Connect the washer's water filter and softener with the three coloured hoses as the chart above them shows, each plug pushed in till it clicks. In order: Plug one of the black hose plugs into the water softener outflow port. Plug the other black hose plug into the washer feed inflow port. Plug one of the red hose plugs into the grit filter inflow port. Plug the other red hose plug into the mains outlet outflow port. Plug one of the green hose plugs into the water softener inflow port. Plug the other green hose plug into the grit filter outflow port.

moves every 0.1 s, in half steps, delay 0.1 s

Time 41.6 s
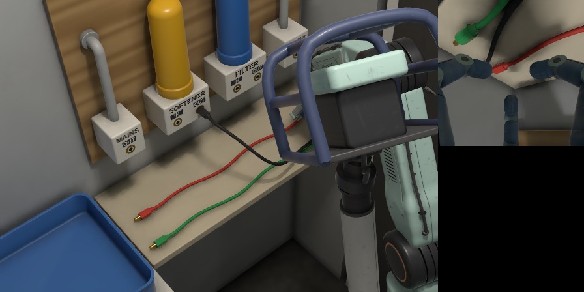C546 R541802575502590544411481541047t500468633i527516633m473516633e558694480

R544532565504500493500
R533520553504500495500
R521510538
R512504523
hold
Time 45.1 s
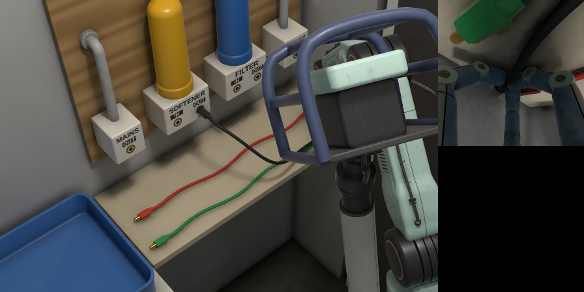C546 R548813587502590543408485536004t500485631i502503632m492507630e557702493

R495438490m512490489
R495428488501492498500
R498424487499484497500
R500432485499474496500
R500446485499468496500t500514491i482488482m514490487
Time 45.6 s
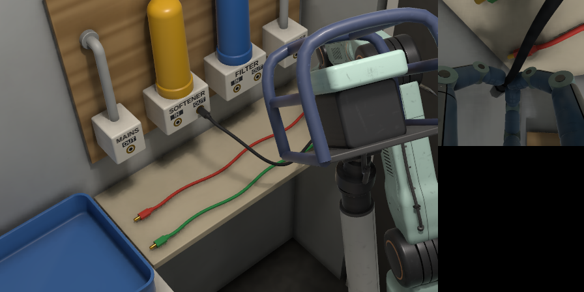C546 R547795584499590543404487525004t500485631i502503632m492507630e560695483

R500454485499464496500t500514492i483489483m513490488
R500460485500464494500
R500462485500464494500
R500462485499462496500
R499464483499462496500i483488483
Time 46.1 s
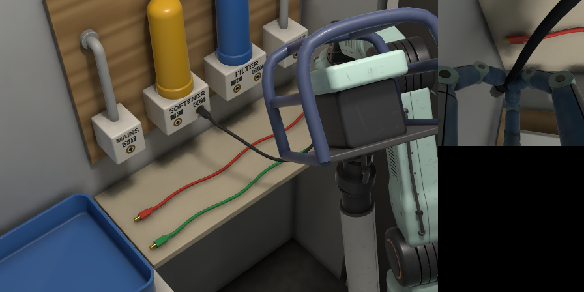C546 R547784579489590541401492491004t500485632i501503632m492507631e562690475

R497466482500464494500
R493466481500464494500
R492466480499464496500m513490488
R487468481499464496500
R481470481499466496500
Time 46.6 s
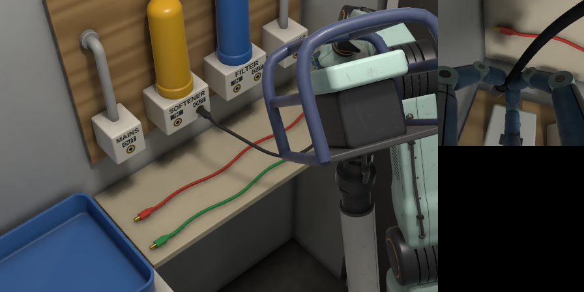C546 R544774574480591536409497458004t500485632i501503632m492507631e564688470

R473474485499470496500
R471482491501474496500
R474490496501480498500
R480494498498488499500
R489498501498494499500
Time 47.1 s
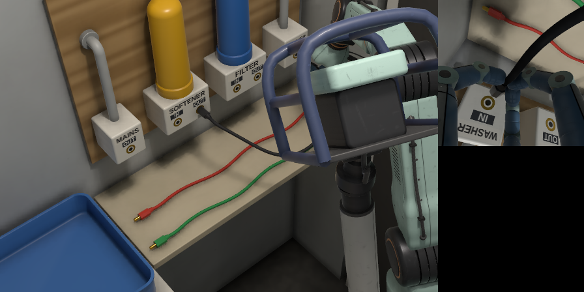C546 R537770571476592532420500440004t500485632i501503632m492507631e563688469

hold
R500500500
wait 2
R496498505505504504500
R493498510508508507500
R490498511510512509500
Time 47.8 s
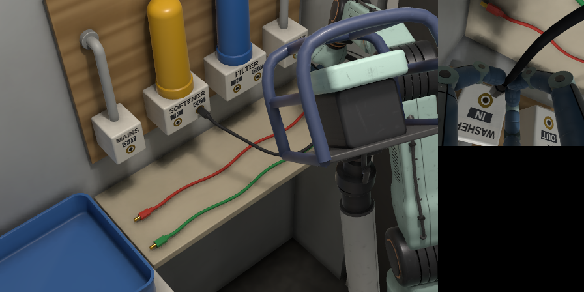C546 R536770572475591534420500440004t500485632i501503632m492507631e563688469

R490498511510512509500
R493500510
R493500508
R493500508
R493500508
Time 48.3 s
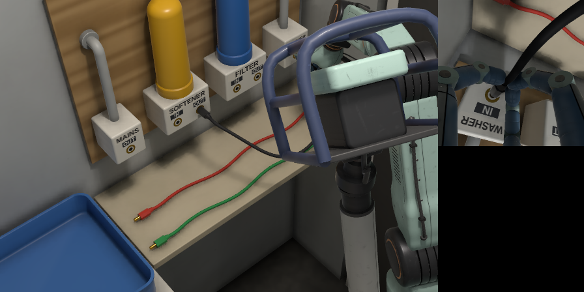C546 R534769575473588540416499446004t500485632i501503632m492507631e563688469

R494500506
R494500506
hold
Rt500516490i481487480m515489486
Rt500517488i479486477m517488483
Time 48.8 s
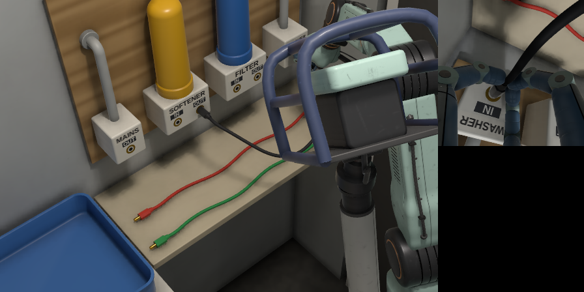C546 R533769577473588540416499445004t500485632i501503632m492507631e563688470

Rt500519486i477485474m519487480
R499498504t500519487m519487481
R496498505502496501500
R493500508503490499500
R492500512501488498500
R492500512500488500500
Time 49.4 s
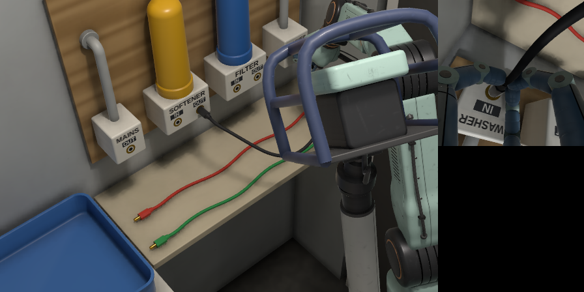C546 R532769578471587539419500441003t500485632i501503632m492507631e563689472

R490500511
R487500513
R487500515
R486500517
R487500515
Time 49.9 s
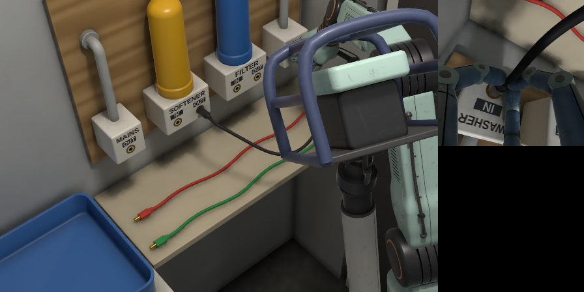C546 R531769579470587538421499439003t500485632i501503632m492507631e562690473

R484500518
R497502503500500500500
hold
Rm519487480
hold
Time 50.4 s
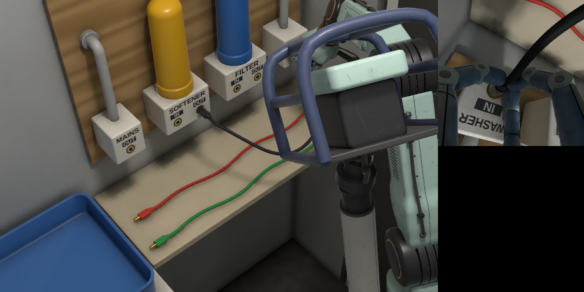C546 R532769579470587539421499439003t500485632i501503632m492507631e562689473

R492502504
hold
R492502504501498498500
R496500501
R499500496
hold
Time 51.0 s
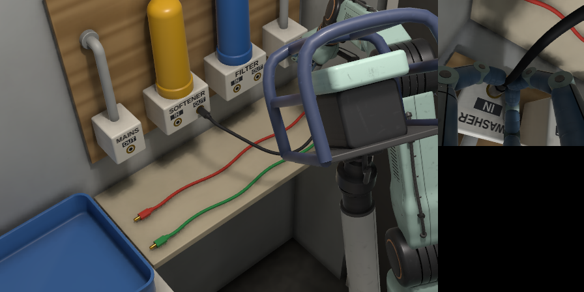C546 R532769579470587539421500439003t500485632i501503632m492507631e562689472

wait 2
R496502499t500513491i484489482m514490486
R498500499t500500497i504500495m499499496
R498498499t500487500i521510500m484507501
R501494496t500484502i526513501m482509502
R504488493t500485503i526512502
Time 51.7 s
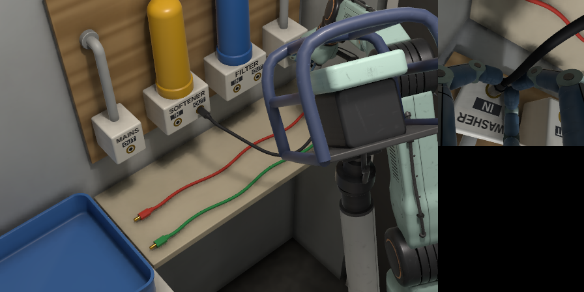C546 R531769579470587538421500439029t500474632i516510631m480512631e562689472

R504478493t500494501i512506501
R504468493t500499500i503502501
R500460487500502500500i499499500
R491458476497506501500
R476462459495516503500
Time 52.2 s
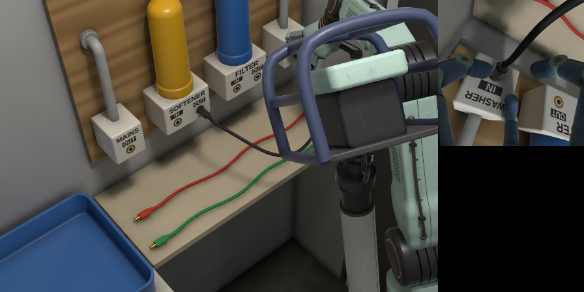C546 R531760575471587539420499440047t500468633i527516633m473516632e563687467

R463472444495526503500
R456490435492534504500
R452508434492538506500
R457526444492540506500
R463538452490540505500
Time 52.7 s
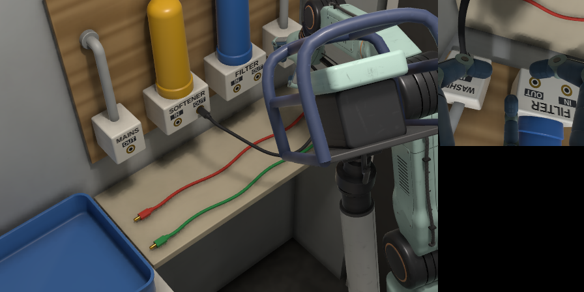C546 R520759559480589541405493469047t500469633i527515632m473516632e564684455

R471550466490540505500
R480560477490542505500
R491564489490542505500
R499566497490540505500
R505564504490540505500
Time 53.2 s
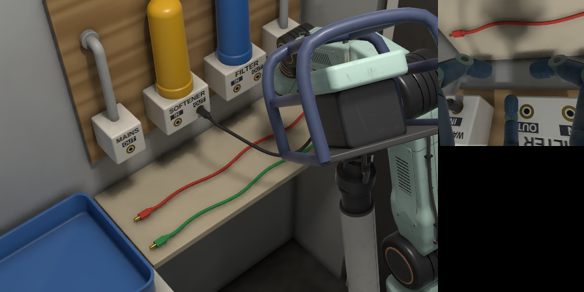C546 R516775553491592539401487508047t500469633i527515632m473516632e561685459

R512564508492542504500
R517564512492542504500
R522562516492540506500
R528562517492540506500
R534562517490542505500
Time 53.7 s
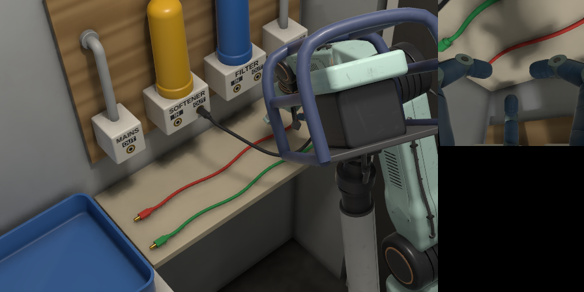C546 R522793557501594533412485546047t500469633i527515632m473516632e556690470

R541562517491540503500
R546558515492538504500
R548550507494532504500
R547538498495526503500
R538524491496518501500
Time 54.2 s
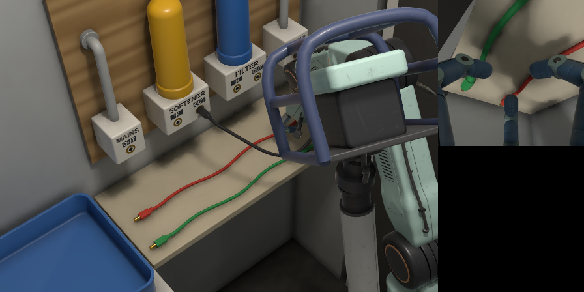C546 R534807559507597524433486573047t500469633i527515632m473516632e555694479

R528514490497512501500
R514506494500506500500
hold
R500500500
hold
R500502500
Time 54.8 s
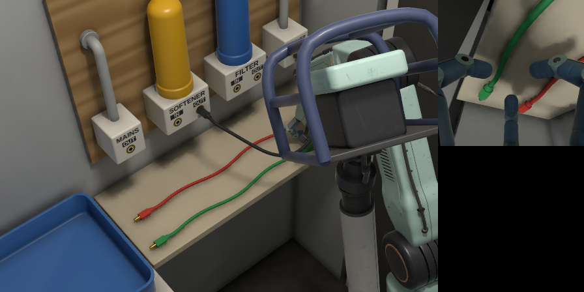C546 R538809558508597523437487577047t500469633i527515632m473516632e555694479

R503512499
R503524499
R503528499498502499500
R501526498
R496518505500500500500
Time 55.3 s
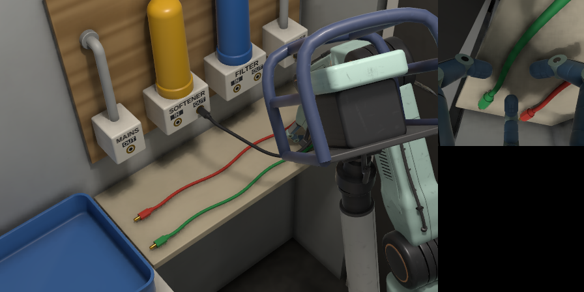C546 R538815558508597522438488577047t500469633i527515632m473516632e554696482

R490510511
R486504518
R483500522
R483500522
R483500520
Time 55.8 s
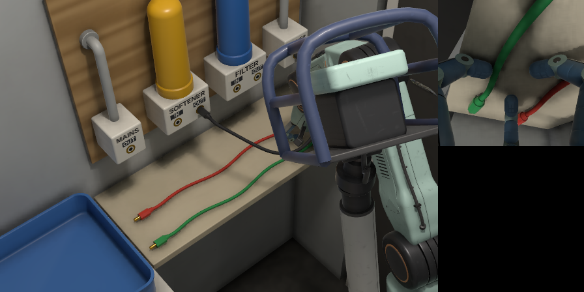C546 R534816562508597522437488577047t500468633i527515632m473516632e552699486

R490496511
R497490503
R503476499
R506466496
R506462502503500499500
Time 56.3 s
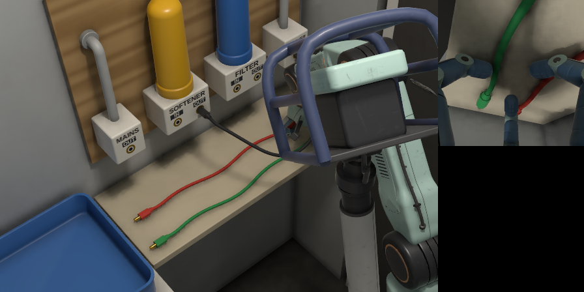C546 R534811563508597523437487577047t500468633i527515632m473516632e553698485

R503466516505502497500
R507482536511504493500
R512496554514506490500
R513502563516506488500
R513504563518506489500
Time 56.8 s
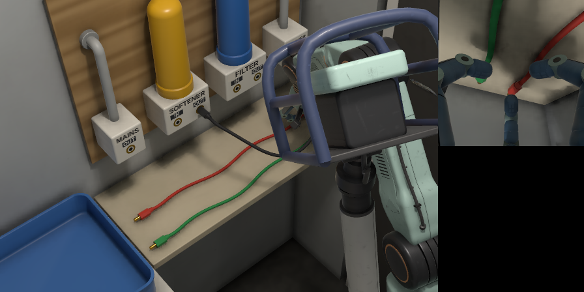C546 R537807574516594532439484578047t500468633i527515632m473516632e552700487

R510502554518506491500
R509502545515506492500
R507502536511504493500
R504502527508502494500
R502500513
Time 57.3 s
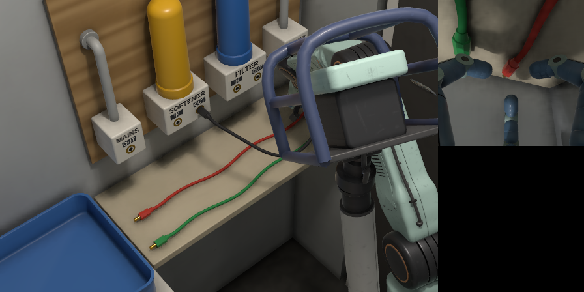C546 R539807586524588541442479578047t500468633i527515632m473516632e550704493

hold
hold
hold
R498510506500496500500t500504499i496498500m504497500
R494522511500490500500
R494530513500490500500t500503500i496498500m504497500
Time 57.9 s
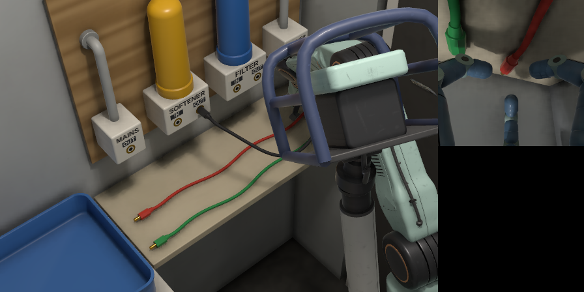C546 R539808587523588542440479577042t500471633i526514632m475515632e550705494

R495534509500492500500t500506500i496498500m504498500
R497528503i496498500m504498500
R500520500t500504500i496498500m504498500
R500512500t500503500i496498500m504498500
Rt500503500i496498500m504498500
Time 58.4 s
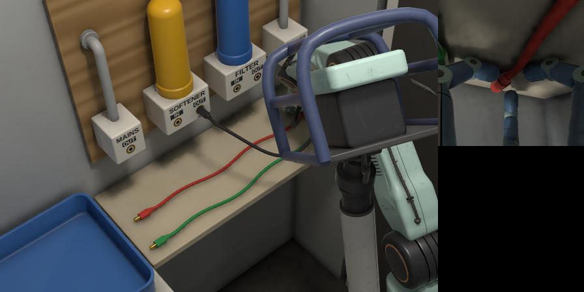C546 R538815589521588543436479574029t500477632i519512632m481511632e549708497

R502506501t500503500i497497501m504498500
R502506501t500503500i497497501m504497500
R502508501t500503501i497497501m504497500
Rt500498501i497497501m500499500
R502508501i497497501
